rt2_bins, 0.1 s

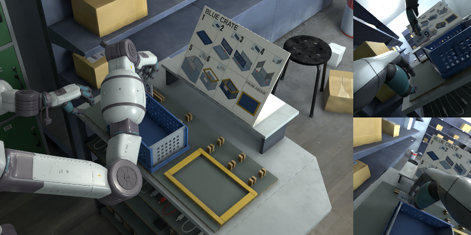R 744 153 218, 1 17 -99, 98 18 4, 0, tips 23 51 152, 30 70 152, 6 69 153. L 532 253 91, 50 9 -86, -85 -14 -51, 27, tips 21 -34 153, 30 -82 154, 6 -82 155. Base. Camera 150 -1083 1361, 37 61 -70, 86 -52 0

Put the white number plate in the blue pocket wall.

0 114 116 128 126 127 126 254 128 128 128 128 128 128 128 128 128 128 128 128 128 128 128 195 128 128 128 128 128 128 128 128 128 128 128 128
